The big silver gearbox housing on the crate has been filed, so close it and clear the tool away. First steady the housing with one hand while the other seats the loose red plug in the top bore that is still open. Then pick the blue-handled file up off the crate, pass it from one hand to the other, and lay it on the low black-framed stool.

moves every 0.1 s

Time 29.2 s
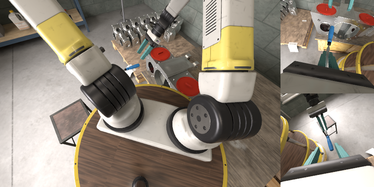C559 R500627398442576471469512594060e551515354 L461652383560575528542500409012e417515347

R513488505 L458529482500487500500
R508493502 L458529482500487500500
L458530482500486500500
R501499499 L458529481501486500500
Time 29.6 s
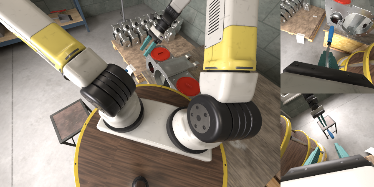C559 R504624400442576471469512594060e553514354 L442666376554575539560499420012e402527340

L457529482501486500500
L457529482500486500500
L458529482500486500500
L457529481500486501500
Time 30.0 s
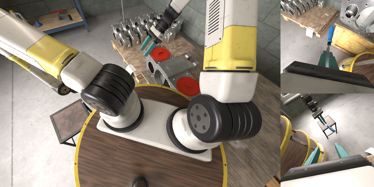C559 R504624400442576471469512594060e553514354 L423679368544575550575499434012e391540331

L457529481500486501500
L457529481500486500500
L457529482501486500500
L457529482501486501500
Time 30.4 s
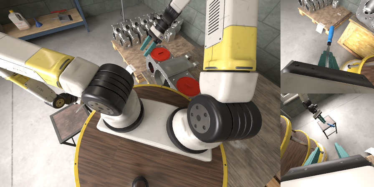C559 R504624400442576471469512594060e553514354 L406691361534575557586499449012e384554321

L457529482500486501500
L456529481500485500500
L456529481500486500500
L456529480500486501500
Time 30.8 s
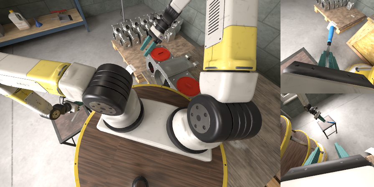C559 R504624400442576471469512594060e553514354 L385706352520575563596499471012e380568313

L457529481500486501500
L457529481500486500500
L456529481500486500500
L456529481500486501500
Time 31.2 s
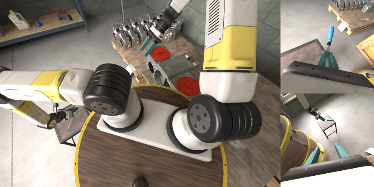C559 R504625400442576472470512595060e552516353 L364721346508575566599499490012e378584306

L457529481500487501500
L461531483501488501500
L466532486501489501500
L475533492500492501500
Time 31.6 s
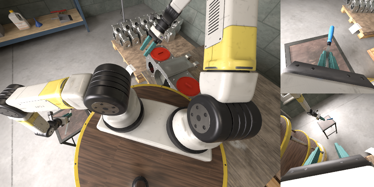C559 R504625400442576472470512595060e552516353 L349733339497575567600499506012e381602300

L486533499
L495530503500498501500
L498524503
L499516502
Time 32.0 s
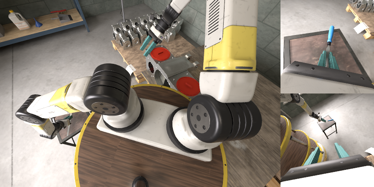C559 R504625400442576472470512595060e552516353 L343748339493575566599499512012e387619300

L500510501
L500506500
L501502500
hold
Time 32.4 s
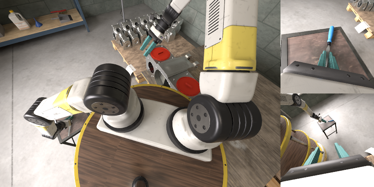C559 R504625400442576472470512595060e552516353 L343752339492575566599500512012e390623300

hold
L501499500500500500540
L501499500500500500540
L501499500500501500540
L500499500500501500540
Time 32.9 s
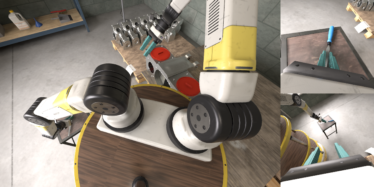C559 R504625400442576472470512595060e552516353 L343752340493575566599500511024e389623300

L500499499500500500540
L500499499500500500525
hold
hold
hold
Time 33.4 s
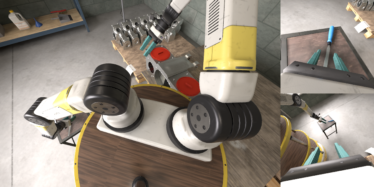C559 R504625400442576472470512595060e552516353 L343752339493575566599500511052e390623300

hold
hold
hold
L501493499
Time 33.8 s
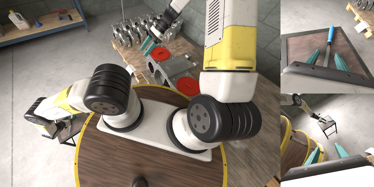C559 R504625400442576472470512595060e552516353 L343751339493575566599500511060e390623300

L501481497
L500468492
L502458487
L503453485
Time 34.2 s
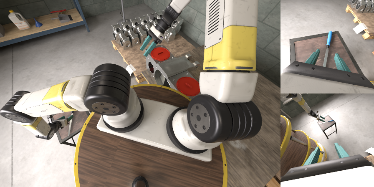C559 R504625400442576472470512595060e552516353 L344739336492575566599500512060e382607298

L503454484
L502460484
L502467486
L502475489
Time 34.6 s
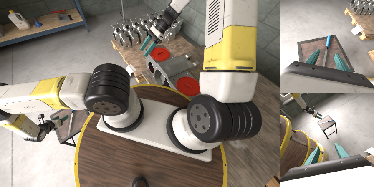C559 R504625400442576472470512595060e552516353 L344721329492575566599500512060e378588295

L502483492
L501490496
L501496498
hold
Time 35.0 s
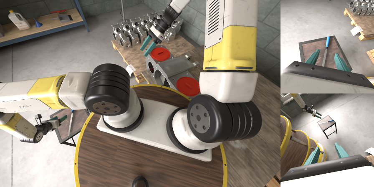C559 R504625400442576472470512595060e552516353 L345717328493575566599500511060e377584294

hold
hold
hold
hold
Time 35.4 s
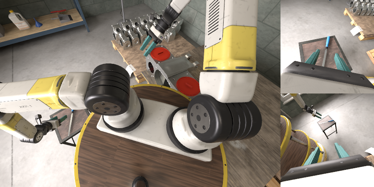C559 R504625400442576472470512595060e552516353 L345717328493575566599500511060e377584294

hold
hold
hold
hold
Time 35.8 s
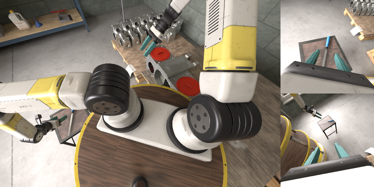C559 R504625400442576472470512595060e552516353 L345717328493575566599500511060e377584294

done
